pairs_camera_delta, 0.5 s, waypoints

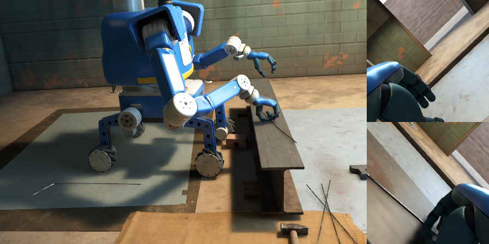R 365 1 1676, 22 91 34, 97 -24 1, 0, tips 18 40 106, 19 51 107, 6 44 70. L 422 -246 1976, 44 86 24, -88 37 28, 28, tips 15 -25 125, 21 -68 125, 4 -68 125. Base. Camera 784, -8 -94 -33

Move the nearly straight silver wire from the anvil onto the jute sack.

R: position x=+1 y=-8 z=-3 rotation rx=-0.1 ry=-0.1 rz=+0.4 thumb thumb_x=+0 thumb_y=-2 thumb_z=+0 index index_x=-1 index_y=+3 index_z=+0 middle middle_x=+0 middle_y=+0 middle_z=+0 | L: position x=+0 y=+0 z=+0 thumb thumb_x=+0 thumb_y=+0 thumb_z=-1 index index_x=+0 index_y=+0 index_z=+0 middle middle_x=+0 middle_y=+0 middle_z=+0
